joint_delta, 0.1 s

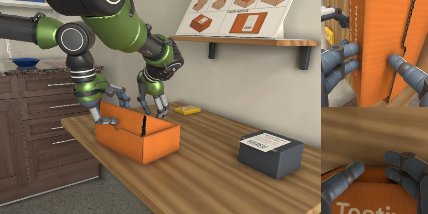R joints -18 11 63 55 -55 74, 552 20 882, 30 18 -94, 6 -98 -17, 26, tips 0 -22 145, 12 21 146, -12 21 147. L joints -46 -13 97 -5 -78 47, 399 10 919, 74 0 -68, -68 0 -74, 37, tips 0 26 146, 12 -27 147, -12 -28 147. Torso joints 829. Base. Camera -58 -572 1135, 71 65 -26, 68 -73 3

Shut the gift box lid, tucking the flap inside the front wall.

R500499501500501501499i500499500m500500500 L541531487575408449488t500494498i500505499m500506499 B500500500
